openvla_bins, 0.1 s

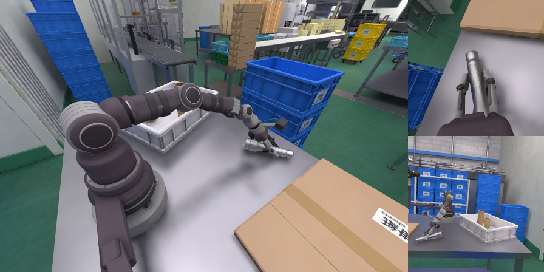R 248 45 526, 68 62 39, -34 74 -57, 29. Camera 1197, 0 -77 -64

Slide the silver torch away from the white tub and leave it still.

128 128 128 128 128 128 154
